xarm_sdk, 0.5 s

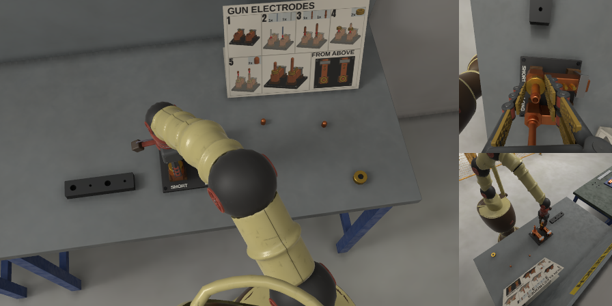R 577 82 103, 0 0 -100, 98 -20 0, 38. Camera 38 174 1428, 35 -17 -92, -44 -90 0
arm.set_servo_cartesian([577.1, 82.1, 102.8, -179.8, 0.1, 78.5])
arm.set_gripper_position(243)

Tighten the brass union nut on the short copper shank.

arm.set_servo_cartesian([576.8, 83.1, 103.0, -180.0, 0.4, 63.3])
arm.set_gripper_position(183)
